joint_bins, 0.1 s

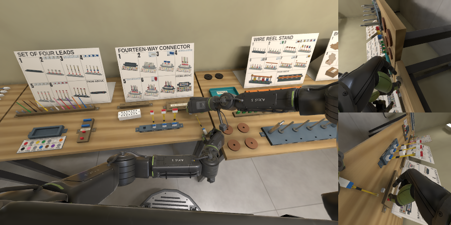R joints 89 36 -127 90 -47 5 84, 550 -98 857, 57 7 -82, -11 99 0, 11, tips 15 28 125, 15 66 126, 7 43 74, -10 41 66, -21 39 60. L joints 32 -6 -87 82 -30 -67 10, 425 -171 817, 79 29 -54, -35 94 0, 11, tips 15 -28 124, 15 -65 126, 6 -43 74, -10 -40 66, -21 -39 60. Torso joints 459. Base. Head 3 53. Camera 97 2 1420, 60 3 -80, 5 -100 0

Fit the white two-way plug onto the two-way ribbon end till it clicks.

128 128 128 128 128 128 128 29 128 128 128 128 128 128 128 128 128 128 128 128 128 128 128 131 129 126 127 130 129 130 29 128 128 128 128 128 128 128 128 128 128 128 128 128 128 128 128 128 128 128 128 128
